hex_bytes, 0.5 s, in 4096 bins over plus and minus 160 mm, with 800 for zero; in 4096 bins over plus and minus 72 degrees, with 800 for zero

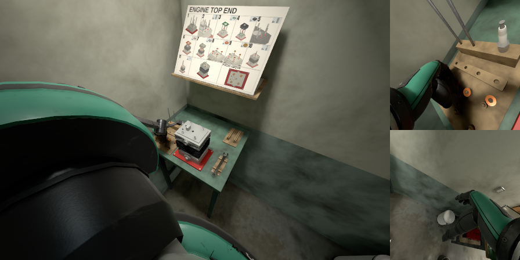R 577 148 -108, 0 100 0, 68 0 73, 96, tips 15 -12 123, 21 106 124, 4 106 125, -13 107 122, -28 104 102. L -203 637 560, 0 100 0, 44 1 -90, 5, tips 17 -31 106, 18 -59 108, 6 -43 72, -10 -40 64, -21 -39 58. Base. Head 43 45. Camera 641, 0 71 70, 100 1 0

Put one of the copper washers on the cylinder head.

800800800800800800000800800800800800800800800800800800800800800800803805747800800800FFF80A7EA80180C8117F58017FE7C48018007C67FC7F57D5800800800800800
